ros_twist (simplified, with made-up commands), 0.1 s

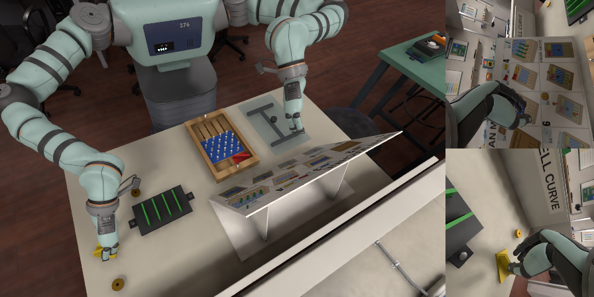R 670 -328 43, 0 -41 -91, 100 0 0, 15, tips 13 26 105, 18 53 105, 4 53 106. L 601 195 225, 22 41 -88, -88 48 0, 14, tips 12 -26 105, 18 -52 105, 4 -52 105. Base. Camera 868 -126 653, -51 23 -83, 35 93 4

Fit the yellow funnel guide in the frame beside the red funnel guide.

right_twist: {linear: {x: 0.003, y: 0.000, z: -0.052}, angular: {x: 0.00, y: 0.00, z: 0.00}}
right_gripper: {position: 0.015}
right_thumb: {thumb_x: 0.000, thumb_y: 0.000, thumb_z: 0.000}
right_index: {index_x: 0.000, index_y: 0.000, index_z: 0.000}
right_middle: {middle_x: 0.000, middle_y: 0.000, middle_z: 0.000}
left_twist: {linear: {x: 0.000, y: 0.000, z: 0.000}, angular: {x: 0.00, y: 0.00, z: 0.00}}
left_gripper: {position: 0.013}
left_thumb: {thumb_x: 0.000, thumb_y: 0.000, thumb_z: 0.000}
left_index: {index_x: 0.000, index_y: 0.000, index_z: 0.000}
left_middle: {middle_x: 0.000, middle_y: 0.000, middle_z: 0.000}
cmd_vel: {linear: {x: 0.000, y: 0.000}, angular: {z: 0.00}}
